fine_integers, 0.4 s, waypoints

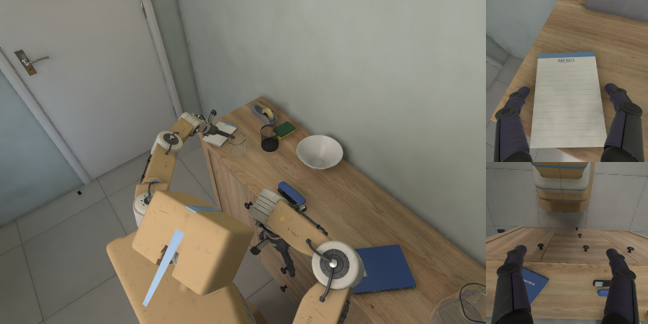R 282 36 166, 0 0 -100, 0 100 0, 126, tips 0 -74 146, 0 74 147. L 512 744 14, 60 24 -77, 37 -93 0, 123, tips 0 70 146, 0 -70 147. Camera -1 -316 1131, 33 57 -76, 81 -58 -8
28215,3590,16605,-7,-31396,22,12610,0,-7438,14612,0,7363,14674,51162,74418,1446,-27877,-5321,-10163,12346,0,7021,14565,0,-6985,14654

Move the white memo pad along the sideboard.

28196,3593,16608,-9,-31409,5,12610,0,-7436,14613,0,7360,14675,50688,74159,1203,-27938,-5209,-10167,10951,0,6221,14765,0,-5985,14954
